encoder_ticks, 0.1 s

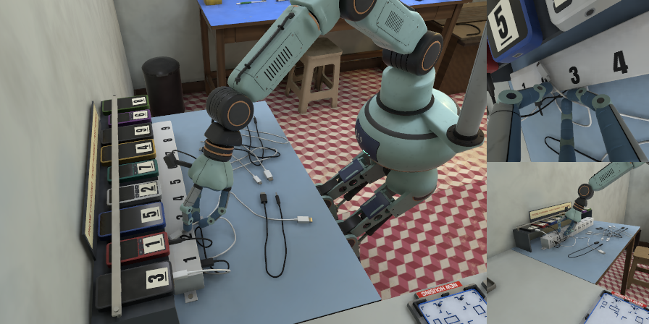R joints -23 41 73 10 30 153, 629 318 57, 36 32 -88, -66 -58 -48, 19, tips 0 -36 147, 8 2 145, -7 2 145. Torso joints 203. Base. Camera 659 833 672, -18 -73 -66, -97 24 0
1784,2515,2875,2164,2388,3789,19,0,-36,147,8,2,145,-7,2,145,203,0,0,2048

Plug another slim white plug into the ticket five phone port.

1784,2512,2875,2162,2391,3790,4,0,-36,147,3,1,143,-3,1,143,203,0,0,2048
